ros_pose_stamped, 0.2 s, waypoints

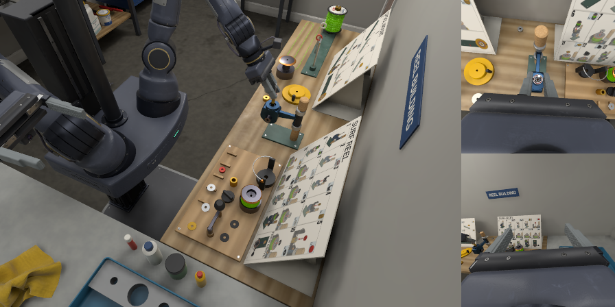R 215 -309 413, 99 13 -7, 13 -99 -2, 110. L 462 246 181, 60 -1 -80, -2 -100 0, 21. Base. Camera 624 -494 802, -24 57 -79, 91 41 2
right_pose: {position: {x: 0.2145, y: -0.3092, z: 0.4133}, orientation: {x: -0.730, y: -0.040, z: -0.680, w: 0.051}}
right_gripper: {position: 0.1100}
left_pose: {position: {x: 0.4624, y: 0.2458, z: 0.1809}, orientation: {x: 0.948, y: -0.008, z: 0.317, w: 0.003}}
left_gripper: {position: 0.0209}
base: {forward: 0.0000, left: 0.0000, turn_left: 0.000}

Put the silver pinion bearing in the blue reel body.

left_pose: {position: {x: 0.4627, y: 0.2461, z: 0.1805}, orientation: {x: 0.948, y: -0.008, z: 0.317, w: 0.003}}
left_gripper: {position: 0.0172}
base: {forward: 0.0001, left: -0.0001, turn_left: 0.000}
